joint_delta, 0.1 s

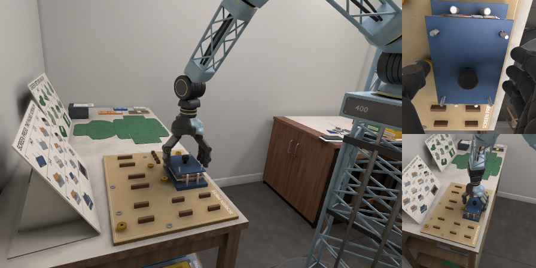R joints 21 59 -28 100 45 34 116, 551 -448 76, -2 0 -100, -97 22 2, 120, tips 0 -73 176, 30 70 178, 0 70 178, -30 70 178. Torso joints 714. Camera 1022 241 472, -58 -75 -32, -81 58 9

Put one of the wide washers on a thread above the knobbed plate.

R495490493504495507503501t500500499i500501500m500501500r500500500
